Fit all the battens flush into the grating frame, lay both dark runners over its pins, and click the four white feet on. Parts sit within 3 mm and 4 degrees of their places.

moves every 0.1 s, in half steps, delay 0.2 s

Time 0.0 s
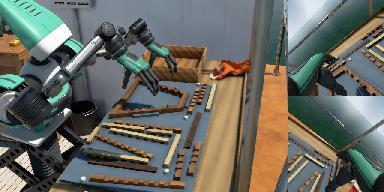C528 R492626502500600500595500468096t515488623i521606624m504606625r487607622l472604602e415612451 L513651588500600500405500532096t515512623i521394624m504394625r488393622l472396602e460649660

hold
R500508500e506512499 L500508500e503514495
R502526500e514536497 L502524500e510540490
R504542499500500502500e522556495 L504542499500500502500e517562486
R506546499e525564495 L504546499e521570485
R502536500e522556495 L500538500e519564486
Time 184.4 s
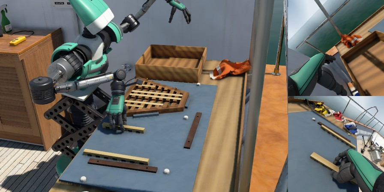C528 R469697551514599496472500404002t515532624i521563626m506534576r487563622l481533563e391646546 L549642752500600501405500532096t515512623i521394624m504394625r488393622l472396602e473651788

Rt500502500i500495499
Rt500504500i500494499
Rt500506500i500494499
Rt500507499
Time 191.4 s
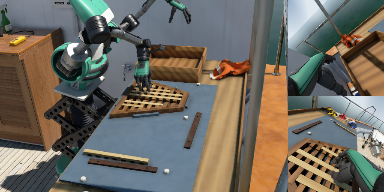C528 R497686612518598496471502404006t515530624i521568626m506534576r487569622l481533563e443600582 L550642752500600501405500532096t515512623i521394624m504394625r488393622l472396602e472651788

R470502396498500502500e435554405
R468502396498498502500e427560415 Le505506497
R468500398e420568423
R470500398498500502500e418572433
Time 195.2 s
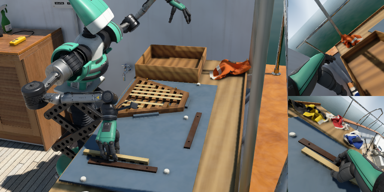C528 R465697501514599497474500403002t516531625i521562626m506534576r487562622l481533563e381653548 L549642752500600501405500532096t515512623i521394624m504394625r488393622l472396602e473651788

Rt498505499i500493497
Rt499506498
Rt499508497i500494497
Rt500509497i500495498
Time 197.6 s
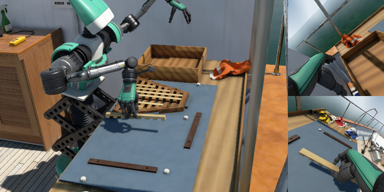C528 R486683557516599496471501404000t514532624i521561625m506534576r487563622l481533563e411633547 L550642752500600501405500532096t515512623i521394624m504394625r488393622l472396602e473651788

R540498600502502500500e586448539
R540498600502502498500e585438554
R539498598e581438565
R537498598e576448568
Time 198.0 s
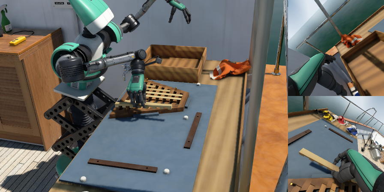C528 R494683578517598496469501405000t514532624i521561625m506534576r487563622l481533563e430623556 L549642752500600501405500532096t515512623i521394624m504394625r488393622l472396602e473651788

R534498593502502500500e568458569
R531502579502502498500e557468566
R521516551e538486543
R509526523
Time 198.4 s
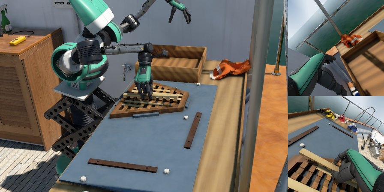C528 R502683599517598495468501405000t514532624i521561625m506534576r487563622l481533563e445613571 L550642752500600501405500532096t515512623i521394624m504394625r488393622l472396602e473651788

R501520506
hold
hold
hold
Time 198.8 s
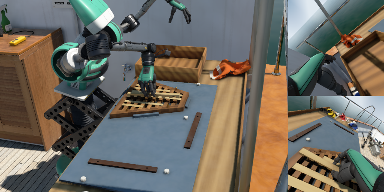C528 R504687604518598496468502405000t514532624i521561625m506534576r487563622l481533563e448613573 L550642752500600501405500532096t515512623i521394624m504394625r488393622l472396602e473651788

R500504500502500502500
R500508498506500501500
R500510498506500501500
R500508498507500503500
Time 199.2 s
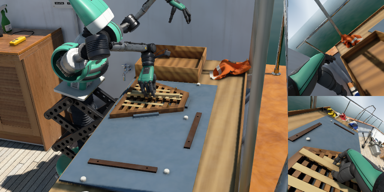C528 R504688604518598497468503405000t514532624i521561625m506534576r487563622l481533563e448614572 L549642752500600501405500532096t515512623i521394624m504394625r488393622l472396602e473651788

R500506498
R500506500
R500506500
R500506502
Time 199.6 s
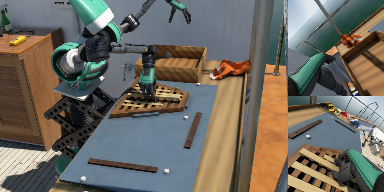C528 R504690604516599501468506406000t514532624i521561625m506534576r487563622l481533563e448615571 L550642752500600501405500532096t515512623i521394624m504394625r488393622l472396602e473651788

R500504500
R498504500
R498504500
R500504500
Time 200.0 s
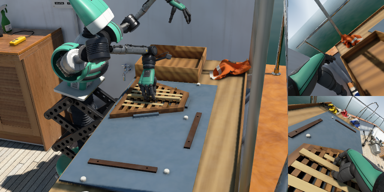C528 R504691604516599501468506406000t514532624i521561625m506534576r487563622l481533563e448616571 L550642752500600501405500532096t515512623i521394624m504394625r488393622l472396602e473651788

R500502500
hold
hold
Rt502495500i500511500r500509500
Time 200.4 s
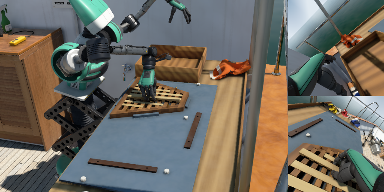C528 R504692604516599501468506406000t514532624i521561625m506534576r487563622l481533563e448616571 L550642752500600501405500532096t515512623i521394624m504394625r488393622l472396602e473651788

Rt503493500i500510499r500513500
Rt503490500i499510498
R500500500t500498500i500504500r500501500
Rt499503500i500499501r500495500
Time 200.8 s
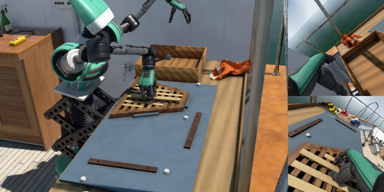C528 R504692604516599501468506406012t516526624i521570623m506534576r487574622l481533563e448616571 L550642752500600501405500532096t515512623i521394624m504394625r488393622l472396602e473651788

Rt498505500i500497502
Rt499504500
hold
Ri500499500
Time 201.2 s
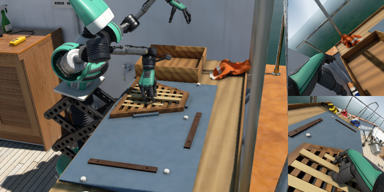C528 R504692604516599501468506406007t515529624i521569625m506534576r487569622l481533563e448616571 L550642752500600501405500532096t515512623i521394624m504394625r488393622l472396602e473651788

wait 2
R502482498
R511468494498500500500
R537474482495500503500
R563490470489500506500e531502530
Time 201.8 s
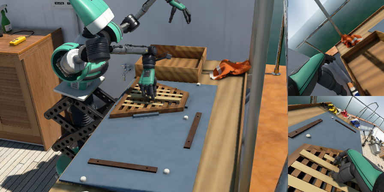C528 R505689604516599500468506406007t515530624i521569625m506534576r487569622l481533563e448615572 L550642752500600501405500532096t515512623i521394624m504394625r488393622l472396602e473651788

R580498463488498509500e544508542
R588498461486498509500e547514547
R587500459486500509500
R582500460485500507500
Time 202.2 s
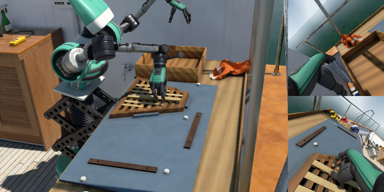C528 R521687596510599492468496405007t515530624i521569625m506534576r487569622l481533563e456617580 L550642752500600501405500532096t515512623i521394624m504394625r488393622l472396602e472651788

R565506468489498504500
R546514478493498504500
R524522489494498501500
R507532494t503497501
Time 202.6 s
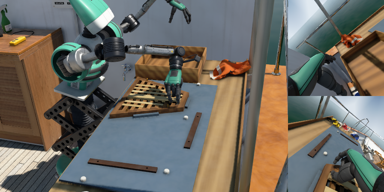C528 R535688589505599485469487406005t513532623i521569625m506534576r487569622l481533563e464623588 L549642752500600501405500532096t515512623i521394624m504394625r488393622l472396602e473651788

R500522498t502498501
R496506501t500500501
R493502504
R492502502t498499500
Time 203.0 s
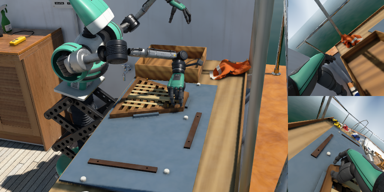C528 R536692589505598483470486406006t516531624i521569625m506534576r487569622l481533563e465626589 L550642752500600501405500532096t515512623i521394624m504394625r488393622l472396602e473651788

R494502501t497497500
R494502501t495496499
R500500500t495495499
R504500499t495495500
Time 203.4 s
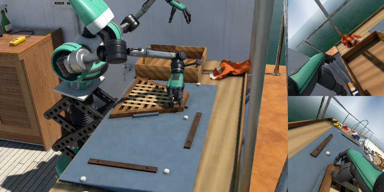C528 R535692589506598483470486406006t515531624i521569625m506534576r487569622l481533563e465625588 L550642752500600501405500532096t515512623i521394624m504394625r488393622l472396602e473651788

R504500499t499496501
R502500500t503499502
Rt507500502e501496506
Rt510502502
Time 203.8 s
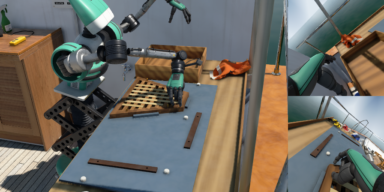C528 R535692589505598483470486406008t511528624i521569625m506534576r487569622l481533563e465625588 L549642752500600501405500532096t515512623i521394624m504394625r488393622l472396602e473651788

Rt510503501
Rt506504499
Rt501503498
R500494498t493500497
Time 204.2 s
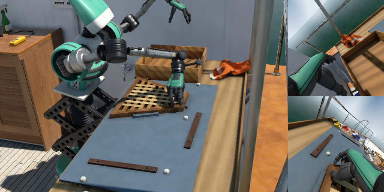C528 R535692589505598484470486406005t522532625i521569625m506534576r487569622l481533563e465625589 L549642752500600501405500532096t515512623i521394624m504394625r488393622l472396602e472651788

R500482500t487497497
R500472500t493497500
R500470500t500498501
R500476500t503499502
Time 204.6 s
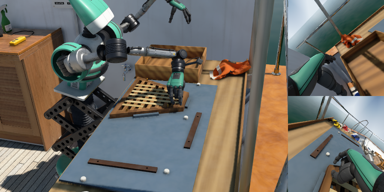C528 R536689589505598483470486406006t512531622i521569625m506534576r487569622l481533563e465624589 L550642752500600501405500532096t515512623i521394624m504394625r488393622l472396602e472651788

R498488500
hold
hold
hold
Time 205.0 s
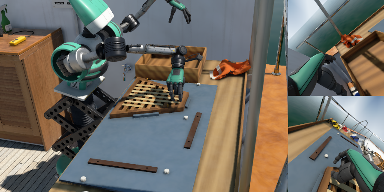C528 R535686589505598483470486406007t514530624i521569625m506534576r487569622l481533563e464622589 L550642752500600501405500532096t515512623i521394624m504394625r488393622l472396602e472651788

Rt501499501i500502501
Rt500490502i499511502m500501500r501495497
Rt500476502i497524502m500504500r501481485l500501499
Rt500465499i495530498m501505501r502470464l499503499
R500498500t500469497i495524496m501507498r502479454l499503500
Rr501492463l499503500
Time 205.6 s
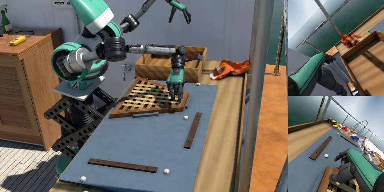C528 R535686589505598483470486406044t515507627i518593627m506538576r489548604l481535562e464622589 L550642752500600501405500532096t515512623i521394624m504394625r488393622l472396602e472651788

Rt500492498m500503499l499502499
Rl499501500
Rl500501499
R500500498t500501501i500494502r500501499l500501499
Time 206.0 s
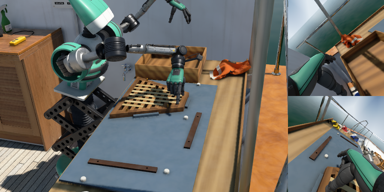C528 R535686589505598483470486406071t515488623i515606624m506543574r490540567l479538561e464622589 L550642752500600501405500532096t515512623i521394624m504394625r488393622l472396602e472651788

R491500486t500506502i500488502
R476502466502500502500t500512501i500485500
R461502443504500501500t500514501i500489496e463482451
R451502424504498501500i500491489
R443502416504498501500i501489484
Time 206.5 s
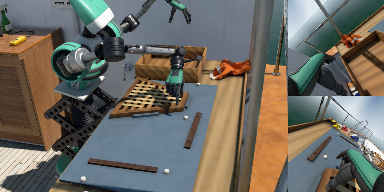C528 R532686584505599484470486406056t515496625i515590625m506543574r490540566l479539560e460621583 L550642752500600501405500532096t515512623i521394624m504394625r488393622l472396602e472651788

R441504412504498501500t500501497i501489487
R440504410504498501500t500505492i501490493e432492439
R440504410505500503500t501511484i500497498
R441504412505500503500t501510485i501497500e428518440
